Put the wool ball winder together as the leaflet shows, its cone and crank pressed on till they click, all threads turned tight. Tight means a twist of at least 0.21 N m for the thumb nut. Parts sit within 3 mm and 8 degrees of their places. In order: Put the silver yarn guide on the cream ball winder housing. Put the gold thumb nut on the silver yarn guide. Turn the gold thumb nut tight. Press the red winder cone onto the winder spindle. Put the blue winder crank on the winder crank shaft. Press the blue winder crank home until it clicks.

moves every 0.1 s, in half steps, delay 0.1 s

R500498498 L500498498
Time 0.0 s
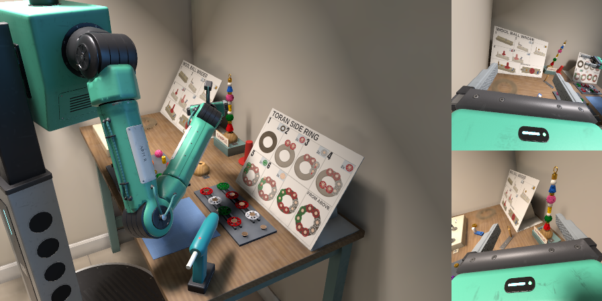C527 R484617571495518598599488507110e454641438 L343605655597510523525484404110e278628555

B499499497
B495495490
B491490479
B486485469
B482481460
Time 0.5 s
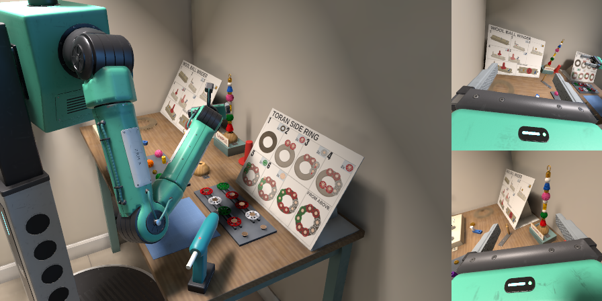C527 R488616559501519598599488502110e450641428 L352606652598510517519484403110e282628555

B477477451
B474474443
B471471436
B468468430
B466466426
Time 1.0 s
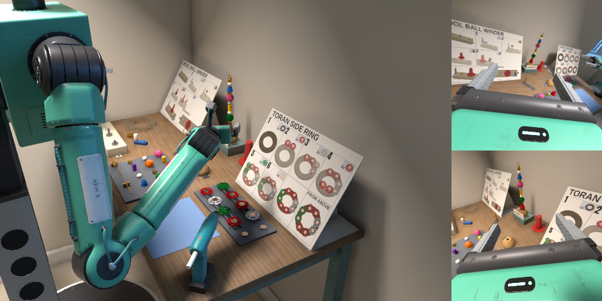C527 R497617511523518596597488479110e430641392 L386606632599510495497484401110e295628554

B464465423
B463465421
B463465422
B464465422
B466467426
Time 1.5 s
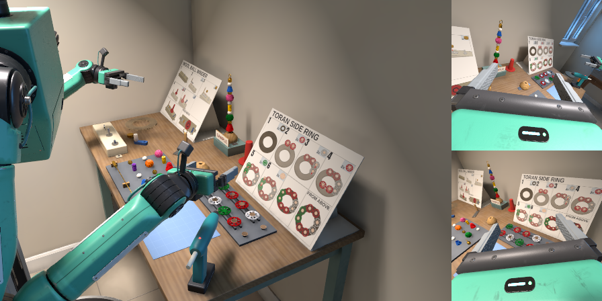C527 R491616446550518585587488452110e393641353 L420605595593510466468484407110e311628547

B468468429
B471471436
B473473442
B477476449
B482481459
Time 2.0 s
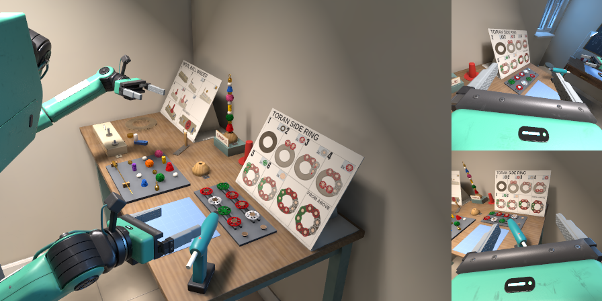C527 R473616398569518570573488432110e355641331 L440605559583510445447484417110e322628539

B485485468
B490490478
B495495488
hold
hold
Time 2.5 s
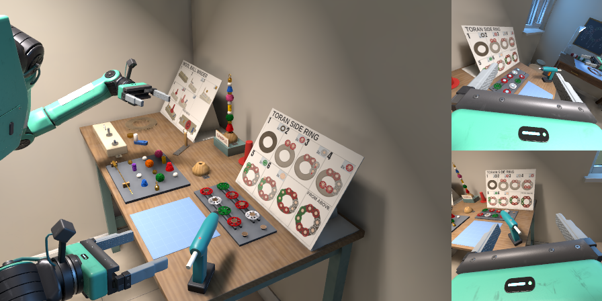C527 R466616384574518565567488427110e343641326 L444605547578510439441484421110e325628536

hold
hold
hold
hold
hold
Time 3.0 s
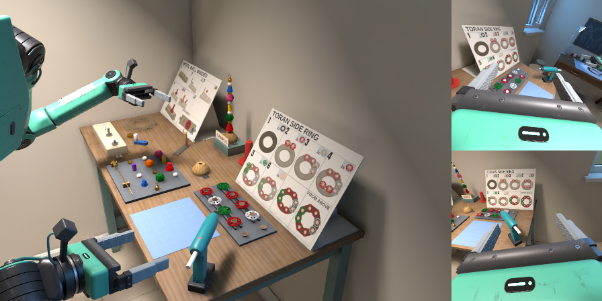C527 R466616385574518565567488427110e343641326 L444605548578510439441484421110e325628536

L499514518505492505490
L502532541512484512474
L500548565517478519500
L499562585519472523480
L498568595519472523500
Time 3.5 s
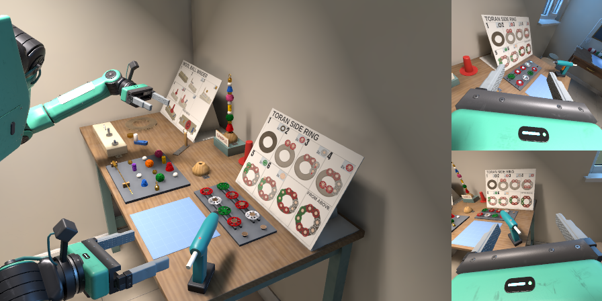C527 R466616385574518565567488427110e343641326 L444614559584525451453487413073e323625538

L498570597517474525487
L499572599515474524500
L500572597515474524490
L500572597512474526500
L500572595510474526500
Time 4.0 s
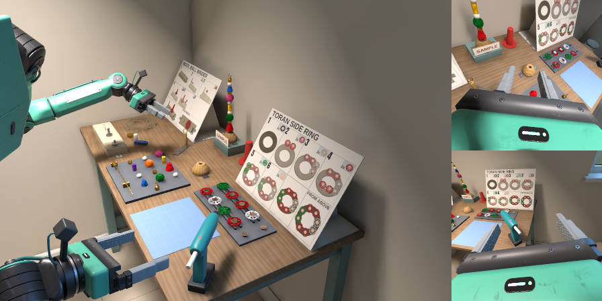C527 R466616385574518565567488427110e343641326 L445636588583551480481493402046e323618548

L502576593510474526500
L507576590508474526500
L510576582508474527500
L512570571506476525500
L512556554505480521500
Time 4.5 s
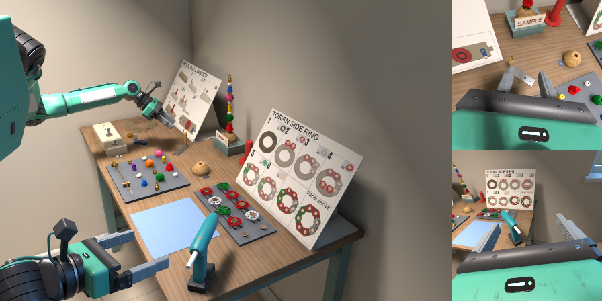C527 R466616385574518565567488427110e343641326 L447657612570571502505498400046e333615558

L507538533504484517500
L504516515
L499502504
hold
L498498498
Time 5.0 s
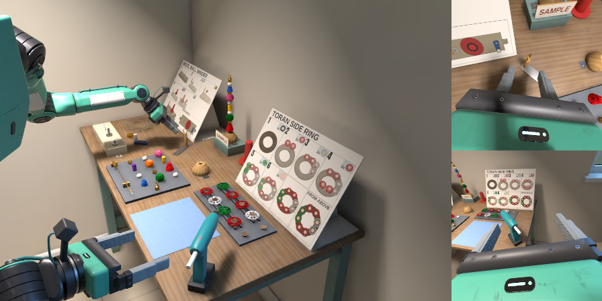C527 R466616385574518565567488427110e343641326 L448663617565576508512500401046e337614560

hold
hold
L499496496
hold
hold
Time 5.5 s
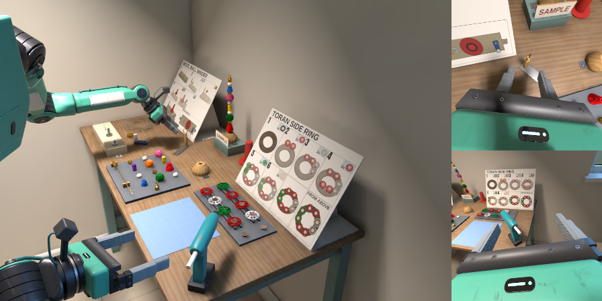C527 R466616385574518565567488427110e343641326 L449663617565576508512500401046e337614560

L498496498
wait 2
L510516500
L524538502
L536550505
L540554506500500500500
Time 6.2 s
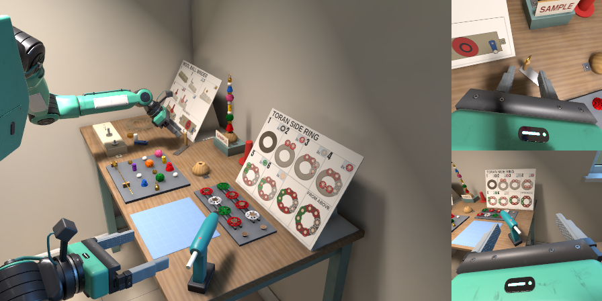C527 R466616385574518565567488427110e343641326 L454670618565576508512500401046e343617560

L536548503e546512503
L528534502
L514514500
hold
hold
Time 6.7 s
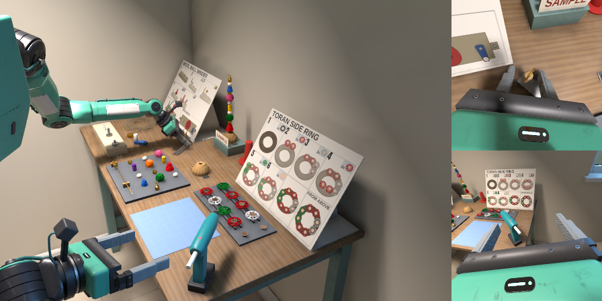C527 R466616385574518565567488427110e343641326 L460678618565576508512500401046e351619561

L496498499500500500460
L498498500500500500460
L500496498500500500460
L498496498500500500476
hold
